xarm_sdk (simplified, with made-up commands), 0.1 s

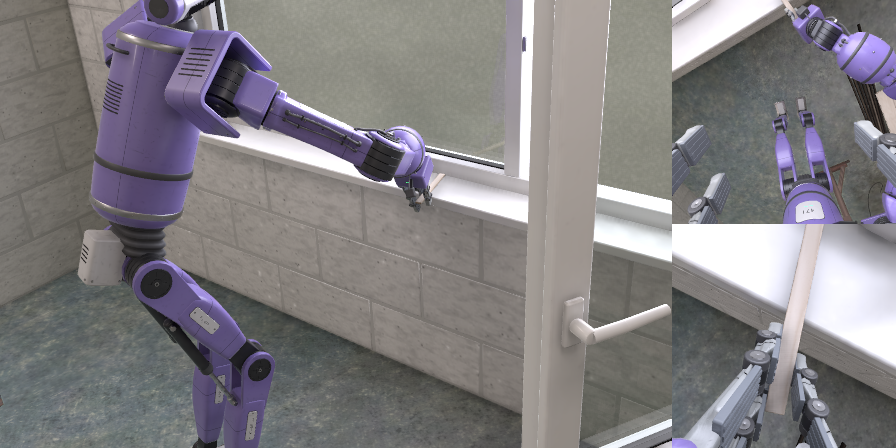R 681 -101 751, 43 25 -87, 51 -86 0, 16. L 489 -5 1370, 0 0 -100, 0 -100 0, 128. Camera -643 -1740 1788, 47 75 -46, 82 -56 -8
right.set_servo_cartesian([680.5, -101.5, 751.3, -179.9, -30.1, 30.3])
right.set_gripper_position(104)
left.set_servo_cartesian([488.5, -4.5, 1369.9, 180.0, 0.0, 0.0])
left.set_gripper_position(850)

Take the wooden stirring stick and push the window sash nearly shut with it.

right.set_servo_cartesian([670.0, -107.7, 778.2, -179.8, -30.0, 30.2])
right.set_gripper_position(0)
left.set_servo_cartesian([488.4, -4.5, 1369.9, 180.0, 0.0, 0.0])
